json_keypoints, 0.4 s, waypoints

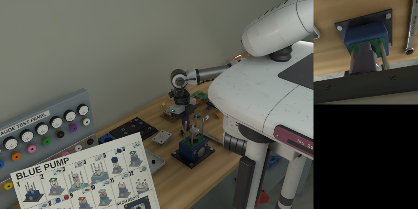R 555 -77 937, -21 0 -98, 1 -100 0, 0. Base. Camera -176 713 1751, 64 -55 -54, -67 -74 -3
{"arm": {"points": [579.9, -76.9, 1053.9, 554.9, -67.3, 936.5, 555.2, -87.3, 936.5]}, "base": [0.0, 0.0, 0.000]}

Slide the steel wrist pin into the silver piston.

{"arm": {"points": [566.2, -77.0, 1053.8, 541.1, -67.2, 936.4, 541.4, -87.7, 936.4]}}
